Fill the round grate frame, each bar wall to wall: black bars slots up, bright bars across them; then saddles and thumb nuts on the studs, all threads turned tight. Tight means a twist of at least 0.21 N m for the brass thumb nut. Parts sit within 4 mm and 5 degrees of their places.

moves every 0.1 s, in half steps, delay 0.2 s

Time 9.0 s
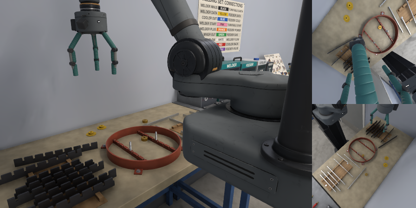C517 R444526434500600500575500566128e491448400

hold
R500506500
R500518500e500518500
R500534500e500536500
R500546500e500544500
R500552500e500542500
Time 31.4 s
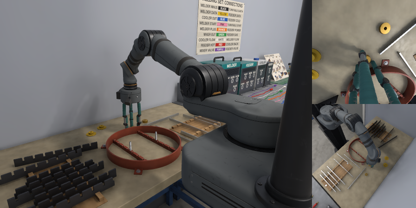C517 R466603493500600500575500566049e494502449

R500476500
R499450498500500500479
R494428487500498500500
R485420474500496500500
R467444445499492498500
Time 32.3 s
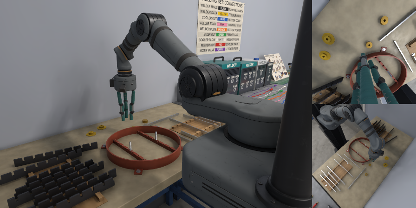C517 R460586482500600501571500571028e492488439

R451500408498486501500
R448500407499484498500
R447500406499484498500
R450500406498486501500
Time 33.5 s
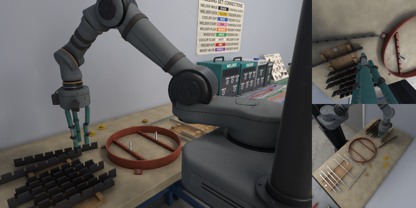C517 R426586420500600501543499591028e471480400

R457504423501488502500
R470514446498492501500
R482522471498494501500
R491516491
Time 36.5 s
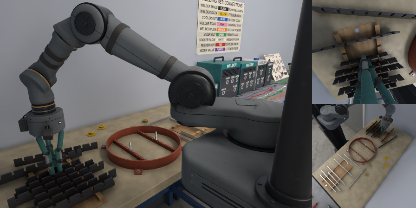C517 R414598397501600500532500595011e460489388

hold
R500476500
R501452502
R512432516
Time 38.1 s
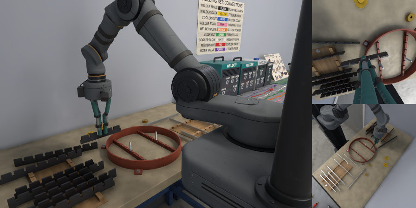C517 R445583441500600500532500595010e483475412

R562500586
R557504579e529510544
R549512568
R530522541
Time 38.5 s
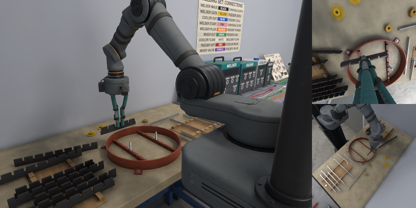C517 R459583460500600500532500595010e492476424

R513528518
R504520505503500501500
hold
hold
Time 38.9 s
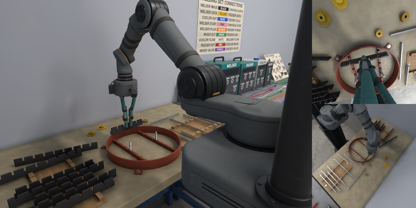C517 R465589468500600500532500595010e494479432

hold
hold
hold
hold
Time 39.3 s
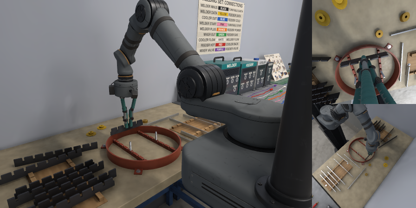C517 R465589468499600501532499595010e494479431

hold
R500500500
R500504500
R500506500
R502508499499500498500
R502508499
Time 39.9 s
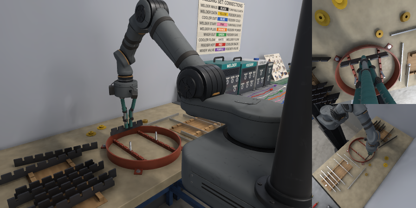C517 R465589468499600501532500595010e494479432

R500508500
R500510500
R500510500
R498508501
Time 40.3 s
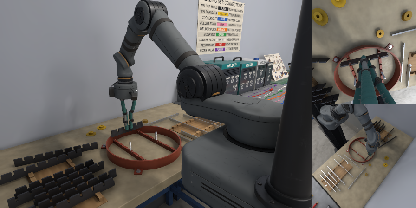C517 R465591468500600500532500595010e493481432

R498508501
R498508501
R501508502
R501508502
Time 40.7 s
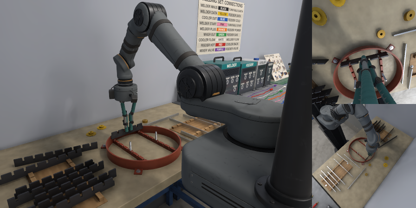C517 R465594468500600500532500595010e493482433

R500508500
R500510500
R500510500
R500510500
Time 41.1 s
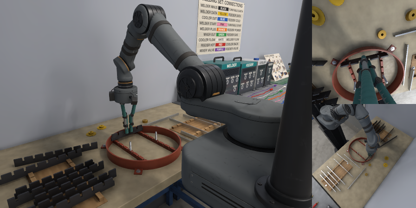C517 R465596468500600500532500595010e492483434

R500510500
R500508500
hold
hold
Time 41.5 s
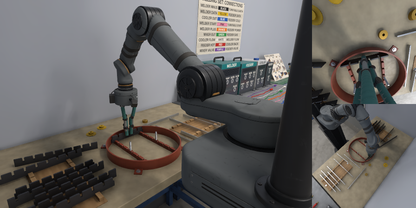C517 R465598468500600500532500595010e491484435

R500500500
hold
hold
hold
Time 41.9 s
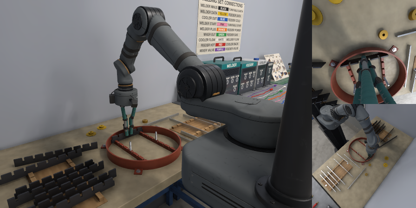C517 R465598468500600500532500595010e491485435

R500500500500500500515
hold
hold
hold
hold
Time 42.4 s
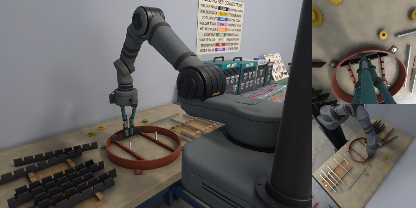C517 R465598468500600500532500595016e491485435

hold
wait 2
R500480500
R498458496500500500503
R486444475
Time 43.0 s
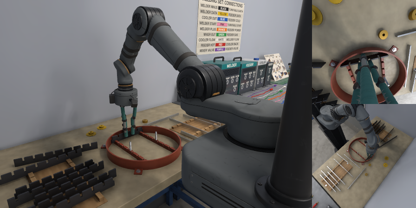C517 R465598468500600500532500595026e491484435

R470444450
R455466428
R449490415
R448500412
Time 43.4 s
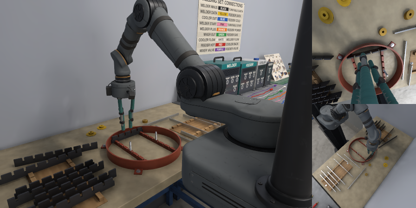C517 R461587463500600501532500595029e492478428

R447500410
R449500409
R447500410
R447500410498498501500
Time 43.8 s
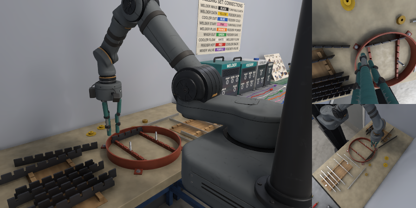C517 R450586444500600501532499595029e485475415

R447500410
R447500410
R447500410
R447500410
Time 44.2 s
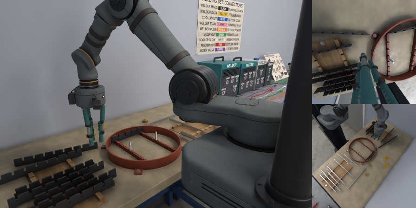C517 R438586424500600500531500595029e478474403

R448502412
R453502418
R457504427
R469514448
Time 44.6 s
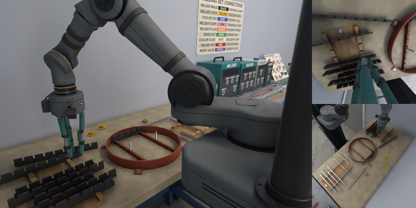C517 R427586403500600500531500595029e471476390

R482520471
R492514488
hold
hold
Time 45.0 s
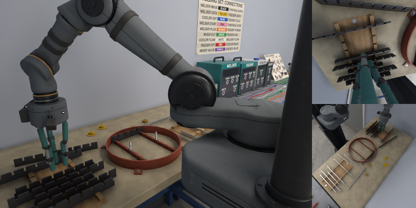C517 R420589391500600500531500595029e466480383

hold
hold
hold
hold
R500514500
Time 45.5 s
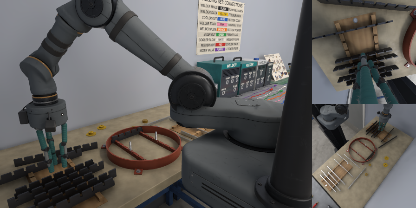C517 R419589391500600500531500595029e465480383

R500526500
R500530500
R500528500500502500500
R502524499
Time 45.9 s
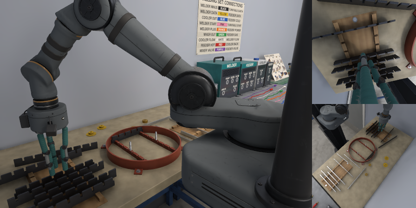C517 R419592391500600500531500595029e464482383

R499520498
R500512500
hold
hold
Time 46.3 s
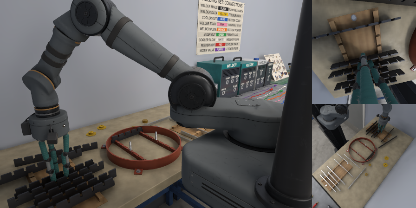C517 R420598391500600500532500595029e462484383

R500498500500500500471
hold
hold
hold
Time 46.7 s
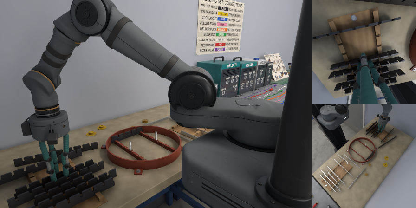C517 R419598391500600500532500595024e462485383

hold
hold
hold
hold
